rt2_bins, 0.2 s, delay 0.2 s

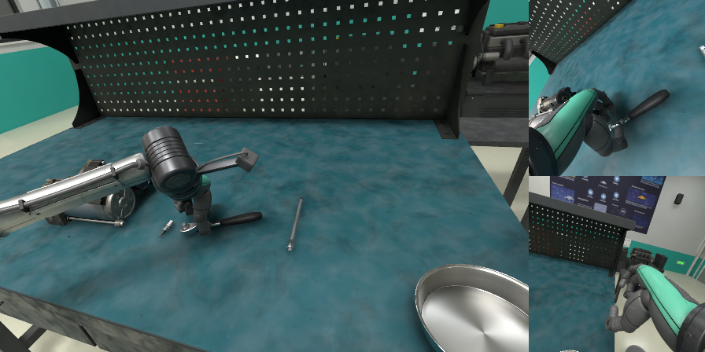R 557 -188 1022, 50 37 -78, 87 -21 45, 23, tips 17 20 106, 16 74 107, 6 44 74, -10 40 66, -21 39 60. L 587 302 810, -3 3 -100, -88 -47 1, 14, tips 17 -26 106, 17 -68 108, 6 -43 74, -10 -40 66, -22 -39 59. Head 19 13. Camera 235 30 1156, 80 32 -51, 31 -95 -10

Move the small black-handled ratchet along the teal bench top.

0 128 128 128 128 128 128 194 128 128 128 128 128 128 128 128 128 128 128 128 128 128 128 129 125 125 128 128 128 217 128 128 128 128 128 128 128 128 128 128 128 128 128 128 128 128 128
